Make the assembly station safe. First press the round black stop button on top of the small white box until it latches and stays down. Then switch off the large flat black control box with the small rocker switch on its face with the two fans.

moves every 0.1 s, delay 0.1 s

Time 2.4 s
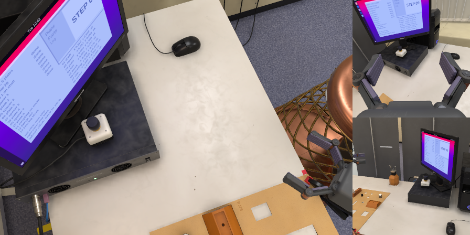C568 R565656294420507560560512579096e642619297

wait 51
R492503504500498498486
R482506509500495496473e493494512
R469510515499492493500e486490522
R461514518499489491463
R456518521499487490500
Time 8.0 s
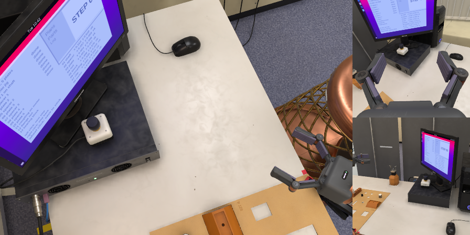C568 R558658297417511555556509582085e638617301

R456519522499486489465
R456519523498486489500
R456521524498486489469
R456522523498486489500
R457521523498485489474
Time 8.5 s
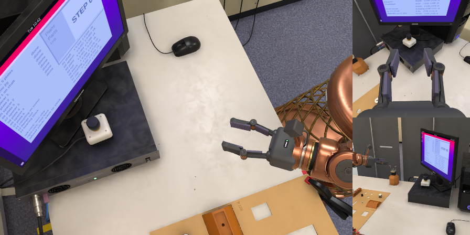C568 R534669309411528535537502593040e622614322

R458522523498485489500
R458523523498485488478
R457523522498485489500
R457523522498486490500
R458524522499491494500
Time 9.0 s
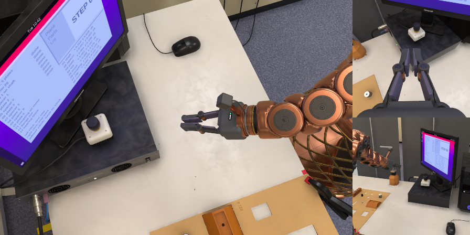C568 R514680321412545515516499599006e605616343

R458525521499495498500
R457525520
R457526520
R457527518
R457526516
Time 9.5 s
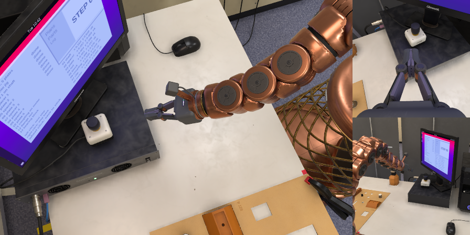C568 R489695333415552505506500600000e587627351

R458526513
R461524510500500501500
R470519505
R480512502
R489505501
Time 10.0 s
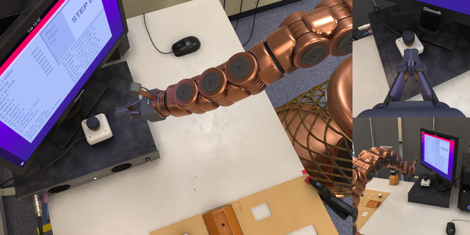C568 R470708340415553505506500600000e571643350

hold
hold
hold
hold
hold
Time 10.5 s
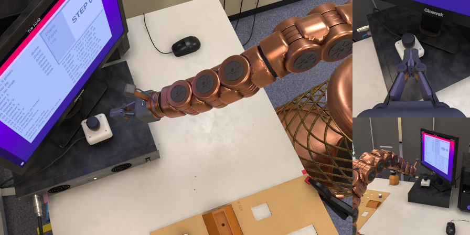C568 R466710340415552505506500600000e570646350

hold
hold
hold
hold
hold
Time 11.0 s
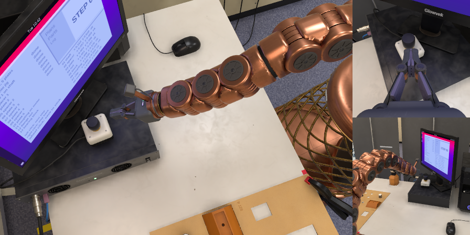C568 R466710340414552505506500600000e570646350

hold
hold
hold
hold
hold
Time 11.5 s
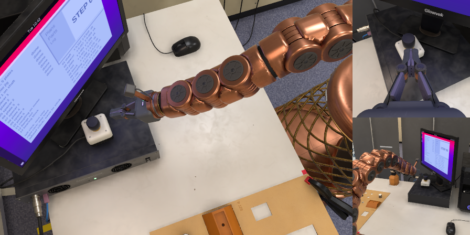C568 R466710340414552505506500600000e570646350

hold
hold
hold
hold
hold
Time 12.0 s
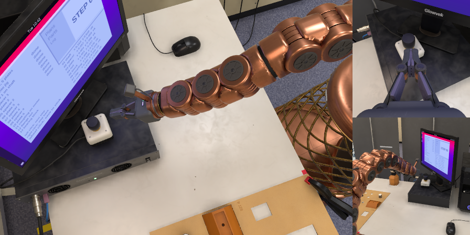C568 R466710340414552505506500600000e570646350

hold
hold
hold
hold
hold
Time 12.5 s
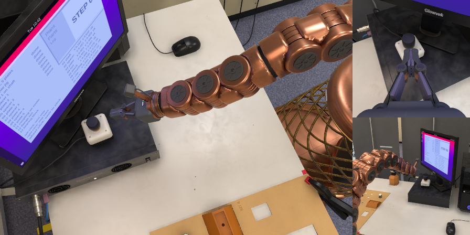C568 R466710340414552505506500600000e570646350

hold
hold
R489500500
R479501500
R473503499
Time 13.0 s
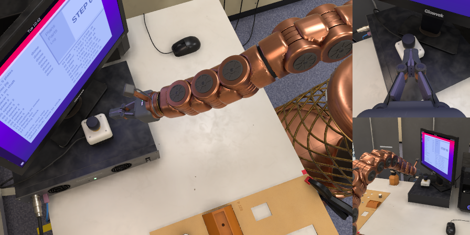C568 R464710340415552505506500600000e569647349

R472501498
R471504497
R474509497
R479513497
R489515499
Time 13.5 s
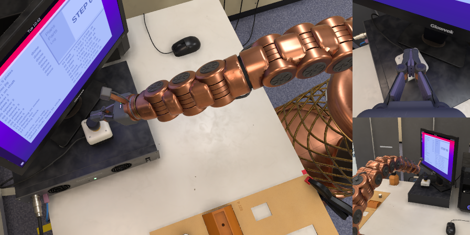C568 R451713339415552505506500600000e559657346

R495512500
R499510501
R500509500
hold
R500504500
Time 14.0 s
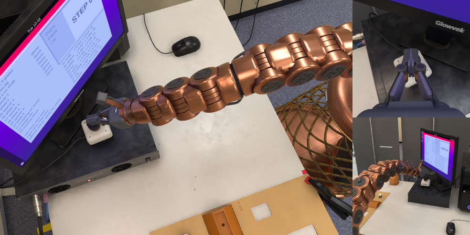C568 R448719339414551505506500600000e557664346

hold
hold
hold
R501495499
R504487497
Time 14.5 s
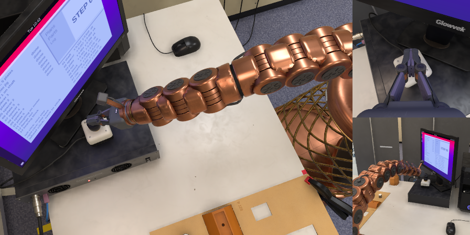C568 R448719339414551505506500600000e557664346

R515481487500503500500
R526482476500506499500
R535489468500508499500
R539500467500510498500
R540506465500511499500
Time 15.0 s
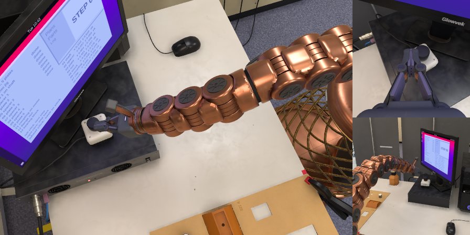C568 R455712331415552509511500599000e564655337

R539512465500511499500
R538520467501511498500
R537524468500511498500
R535530472500512498500
R531536476500512498500
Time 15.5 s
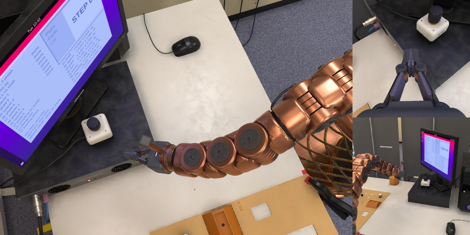C568 R475718313418553524528501596000e576655316

R526543480500511499500
R520547488500511499500
R513550496500510499500
R507545504501509499500
R503535506500505500500
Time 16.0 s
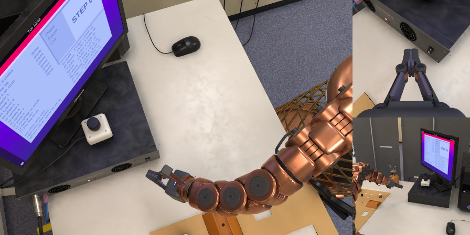C568 R489742303427555540548501587000e579673300

R500523506
R500512505500500500500
hold
hold
hold
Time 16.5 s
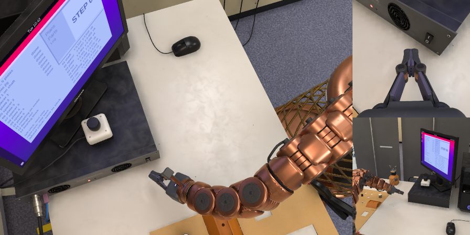C568 R490753305429555544552500585000e578682299

hold
hold
hold
hold
hold
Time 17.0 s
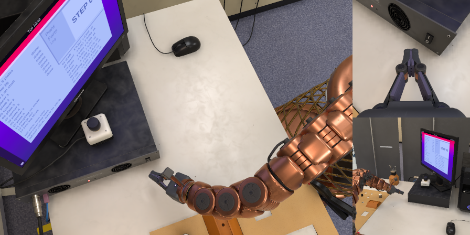C568 R490753305429556543552500585000e578682299

hold
hold
hold
hold
hold
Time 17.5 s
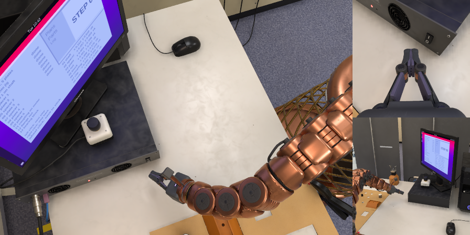C568 R490753305429556543552500585000e578682299

hold
hold
hold
hold
hold
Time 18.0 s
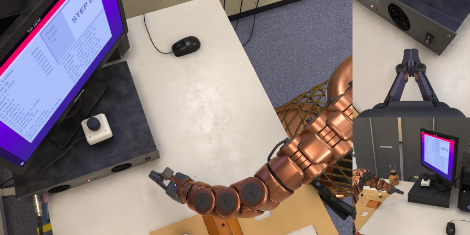C568 R490753305429556543552500585000e578682299

hold
hold
hold
hold
hold
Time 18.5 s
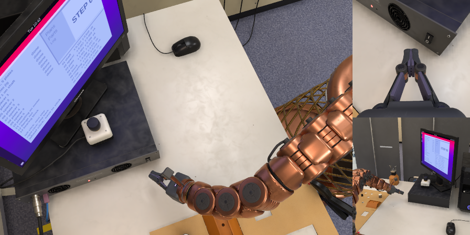C568 R490753305429556543552500585000e578682299

hold
hold
hold
hold
hold
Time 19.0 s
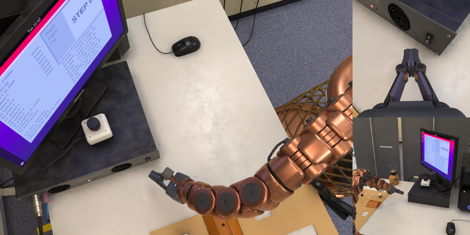C568 R490753305429556543552500585000e578682299

hold
hold
hold
hold
hold
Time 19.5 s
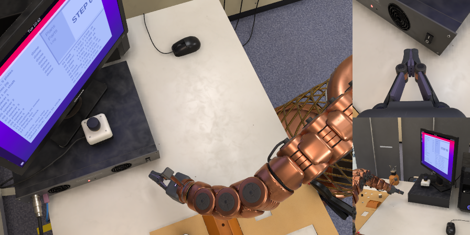C568 R490753305429556543552500585000e578682299

hold
hold
hold
hold
hold
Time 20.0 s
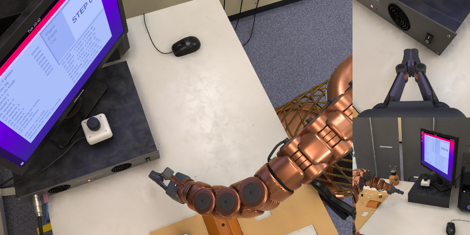C568 R490753305429556543552500585000e578682299

hold
hold
R497505507
R493511514
R492513517
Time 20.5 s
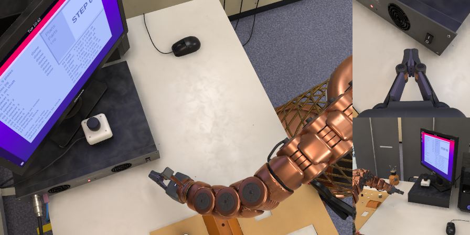C568 R489754306429556543552500585000e577683299

R493511515
R495509513
R497507511
R498505509
R497503508
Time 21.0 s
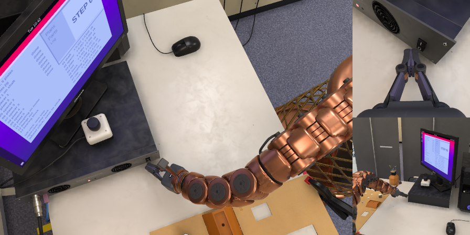C568 R486760313429556543552500585000e574687304

R498502505
hold
hold
hold
R502497495
